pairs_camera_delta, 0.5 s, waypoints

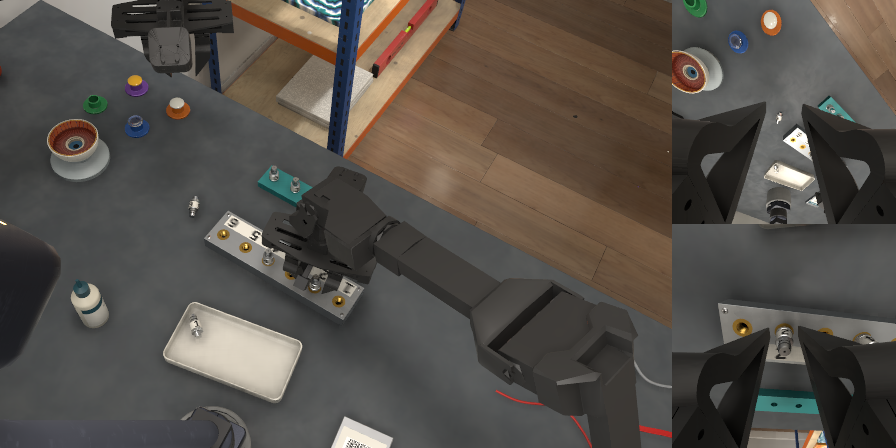R -29 81 951, -8 53 84, -93 -34 13, 26. L -214 -215 945, -6 53 84, 99 -8 12, 33. Camera 882, 8 -54 -84

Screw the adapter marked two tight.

R: rotation rx=+4.8 ry=-31.6 rz=-50.1 | L: position x=+0 y=+0 z=+0
